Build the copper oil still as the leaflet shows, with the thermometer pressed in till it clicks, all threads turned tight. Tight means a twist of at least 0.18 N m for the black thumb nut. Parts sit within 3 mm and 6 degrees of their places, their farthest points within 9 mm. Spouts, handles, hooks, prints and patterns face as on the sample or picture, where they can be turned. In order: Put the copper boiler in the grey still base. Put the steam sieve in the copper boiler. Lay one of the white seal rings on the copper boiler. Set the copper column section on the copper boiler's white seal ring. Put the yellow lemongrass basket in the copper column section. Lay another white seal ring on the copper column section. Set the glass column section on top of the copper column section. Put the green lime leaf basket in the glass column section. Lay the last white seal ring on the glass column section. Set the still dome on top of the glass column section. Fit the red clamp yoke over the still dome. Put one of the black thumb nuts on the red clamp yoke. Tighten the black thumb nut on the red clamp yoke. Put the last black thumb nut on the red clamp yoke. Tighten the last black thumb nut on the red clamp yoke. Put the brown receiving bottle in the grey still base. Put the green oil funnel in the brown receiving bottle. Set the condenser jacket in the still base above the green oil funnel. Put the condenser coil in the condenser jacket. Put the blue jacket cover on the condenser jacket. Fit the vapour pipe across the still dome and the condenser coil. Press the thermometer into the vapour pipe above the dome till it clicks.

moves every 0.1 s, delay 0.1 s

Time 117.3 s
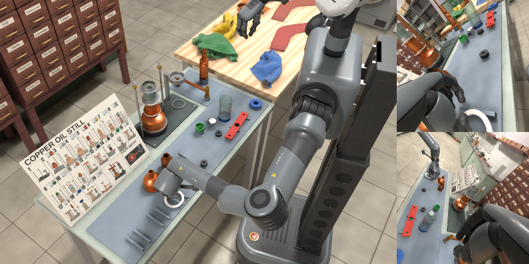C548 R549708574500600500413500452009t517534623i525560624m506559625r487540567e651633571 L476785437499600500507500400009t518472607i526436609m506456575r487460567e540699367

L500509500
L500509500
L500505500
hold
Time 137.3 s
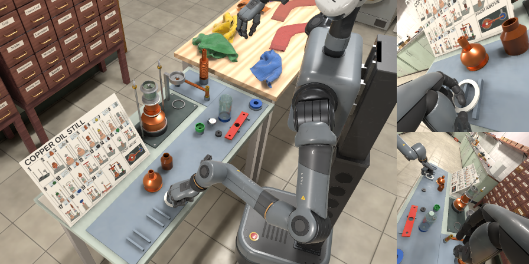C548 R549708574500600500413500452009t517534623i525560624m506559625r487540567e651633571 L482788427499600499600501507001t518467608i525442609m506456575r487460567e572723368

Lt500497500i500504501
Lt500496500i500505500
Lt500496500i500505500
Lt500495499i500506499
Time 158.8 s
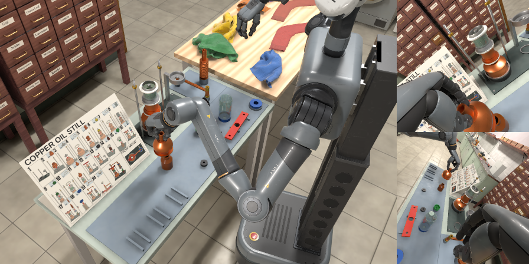C548 R549708574500600500413500452009t517534623i525560624m506559625r487540567e651633571 L466735467499600499581500442012t517468623i525439625m506442624r486457556e536729391

L503462538
L501462539
L499464539
L497465541
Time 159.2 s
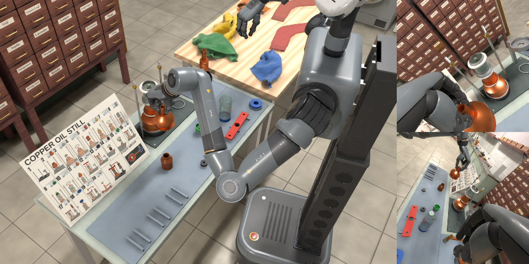C548 R549708574500600500413500452009t517534623i525560624m506559625r487540567e651633571 L466719484499600499581500442012t517468623i525439625m506442624r486457556e520723405

L493468542
L489471542
L484476543
L479482543
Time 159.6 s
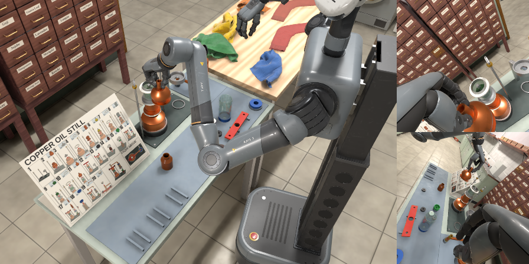C548 R549708574500600500413500452009t517534623i525560624m506559625r487540567e651633571 L461707503500600499581500442012t517468623i525439625m506442624r486457556e509713423

L474489542
L473496538
L481506526
L490513512
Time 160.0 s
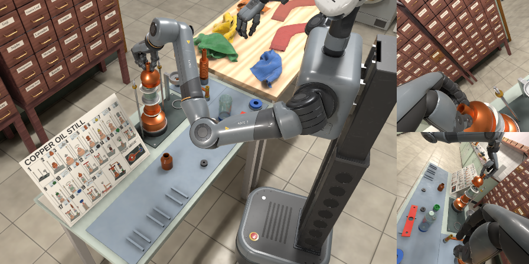C548 R549708574500600500413500452009t517534623i525560624m506559625r487540567e651633571 L451705520500600499581499442012t517468623i525439625m506442624r486457556e505704436

L496510503
L499503499
L500500499
hold
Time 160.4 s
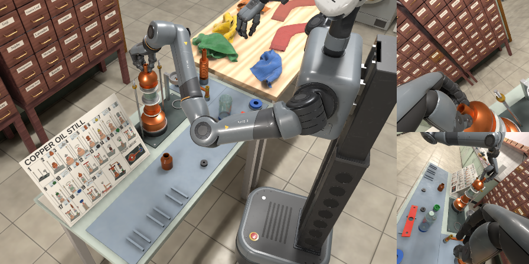C548 R549708574500600500413500452009t517534623i525560624m506559625r487540567e651633571 L449708520499600500581500442012t517468623i525439625m506442624r486457556e506706437

hold
hold
hold
L501501499502500501500
L502503498503500502500
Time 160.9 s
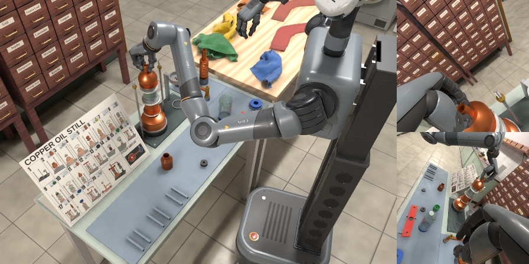C548 R549708574500600500413500452009t517534623i525560624m506559625r487540567e651633571 L449708520499600500581501442012t517468623i525439625m506442624r486457556e506706436

L502504498
L501504499501500501500
L500505500
L500504500
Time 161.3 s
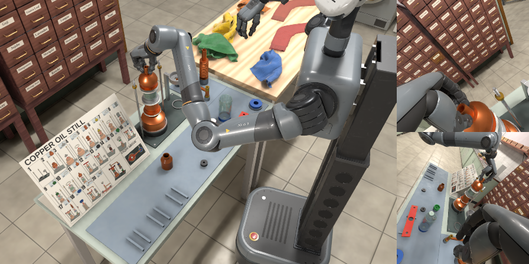C548 R549708574500600500413500452009t517534623i525560624m506559625r487540567e651633571 L450711520497600503581504442012t517468623i525439625m506442624r486457556e507709434

L500503500
L500502499
hold
hold
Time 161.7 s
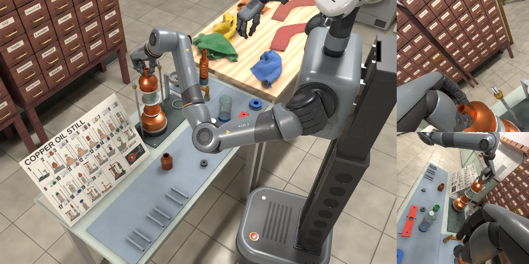C548 R549708574500600500413500452009t517534623i525560624m506559625r487540567e651633571 L450713520497600503581504442012t517468623i525439625m506442624r486457556e507710434

L501498500
hold
hold
hold
L501498500
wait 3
L501499500t501484495i499511496m500506497
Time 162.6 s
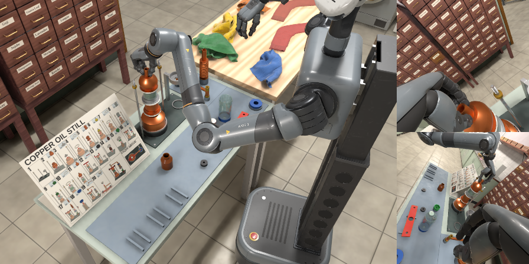C548 R549708574500600500413500452009t517534623i525560624m506559625r487540567e651633571 L450712520497600503581504442012t517468623i525439625m506442624r486457556e507710434

Lt500493499i500505499m500503499
Lt500501500i500499500m500499500
hold
Lt501501500i500498500m500498500
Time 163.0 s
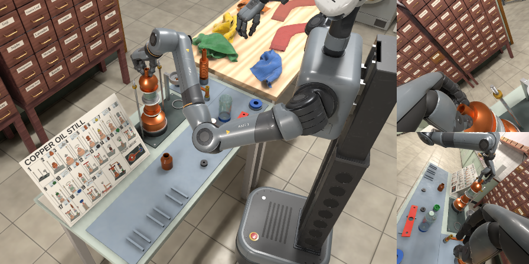C548 R549708574500600500413500452009t517534623i525560624m506559625r487540567e651633571 L450712520497600503581504442015t517471624i525437625m506440625r486457556e507710434

Lt500502500i500498500m500498500
Lt500503500i500497500m500496500
hold
Lt500501500i500498500m500496500r500501502
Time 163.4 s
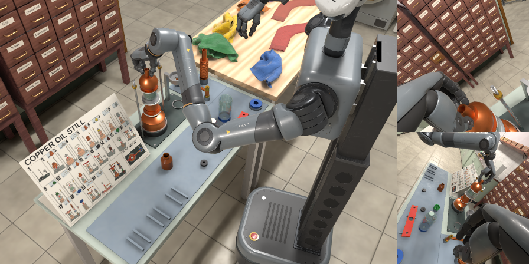C548 R549708574500600500413500452009t517534623i525560624m506559625r487540567e651633571 L450712520497600503581504442020t517473624i525435625m506438624r486457556e507710434

Lt500499500r500501505
Li500500499r500500506
L500493499r500501505
L500484500r500501505
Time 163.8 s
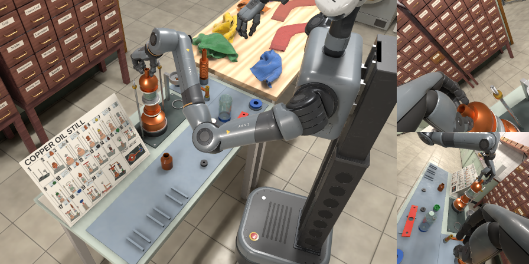C548 R549708574500600500413500452009t517534623i525560624m506559625r487540567e651633571 L450711520497600503581504442022t517472624i525434625m506435625r487458562e507709434

L500480500r500501504
L500482500r500501503
L500489500
L500496500
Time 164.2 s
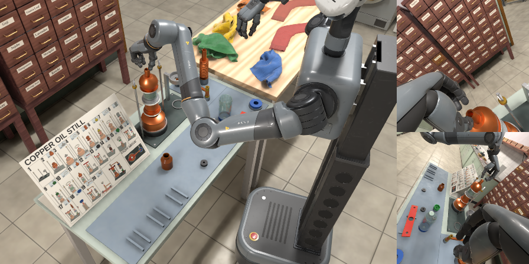C548 R549708574500600500413500452009t517534623i525560624m506559625r487540567e651633571 L450704520497600503581504442022t517472624i525434624m506435625r487460566e506705436

hold
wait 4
L500501500
hold
hold
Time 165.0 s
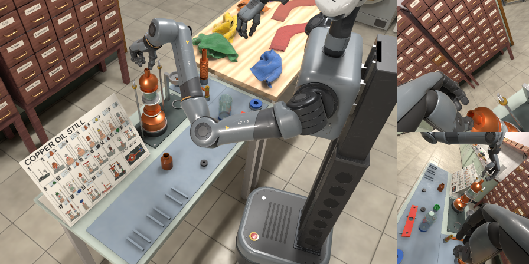C548 R549708574500600500413500452009t517534623i525560624m506559625r487540567e651633571 L450704520497600503581504442022t517472624i525434624m506435625r487460566e506705436

hold
hold
hold
hold
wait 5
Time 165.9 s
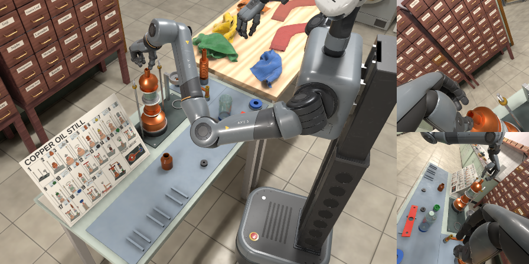C548 R549708574500600500413500452009t517534623i525560624m506559625r487540567e651633571 L450704520497600503581504442022t517472624i525434624m506435625r487460566e506705436

L505493490t500503500i500498500m500497500
L511487479t500508500i501492500m500491500
L519488468500499500500t500509500i501491500m500490500
L526495462m500493500
